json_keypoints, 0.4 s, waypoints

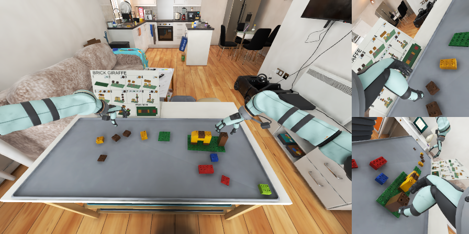R 554 -240 108, -1 -1 -100, 10 100 -1, 47, tips 11 9 104, 13 68 105, 3 69 105. L 623 282 124, 0 0 -100, -93 37 0, 55, tips 12 -5 104, 18 -73 106, 3 -74 105. Base. Head 0 31. Camera 190 0 552, 73 0 -68, 0 -100 0
{"right": {"points": [555.8, -239.1, 227.5, 551.2, -273.1, 107.7, 557.6, -206.3, 107.3], "thumb": [11.2, 9.0, 104.3], "index": [13.1, 68.1, 105.0], "middle": [2.6, 69.4, 105.1]}, "left": {"points": [622.5, 282.1, 243.9, 587.7, 295.7, 123.8, 657.8, 268.2, 123.9], "thumb": [12.4, -5.4, 104.3], "index": [17.6, -73.2, 105.5], "middle": [2.9, -73.5, 104.9]}, "base": [0.0, 0.0, 0.000], "head": [-0.002, 0.549]}

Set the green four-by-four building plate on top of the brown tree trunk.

{"right": {"points": [553.9, -240.4, 250.4, 550.4, -276.9, 130.0, 557.7, -201.8, 130.7], "thumb": [12.2, 4.8, 104.2], "index": [17.2, 72.6, 105.0], "middle": [3.2, 73.0, 105.0]}, "left": {"points": [622.6, 282.1, 243.4, 587.6, 295.8, 123.4, 657.8, 268.2, 123.5], "thumb": [12.4, -5.5, 104.3], "index": [16.8, -73.4, 105.4], "middle": [2.9, -73.7, 104.9]}, "base": [-0.1, 0.2, 0.000]}
